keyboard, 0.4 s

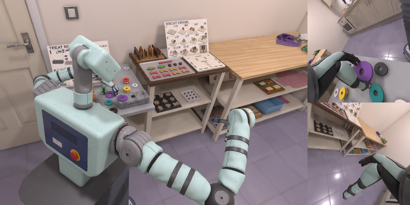R 395 675 600, 0 100 0, 53 0 85, 81, tips 13 -10 103, 18 89 104, 3 90 105. L -217 822 1009, 0 100 -1, -99 0 15, 60, tips 13 -3 104, 20 -76 105, 6 -76 105. Base. Camera 942, 5 65 75, 100 -8 0

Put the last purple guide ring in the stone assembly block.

L> d55 f5 w62 q9 x15 thumb -1 3 0 index 0 -3 0 middle 0 -2 0
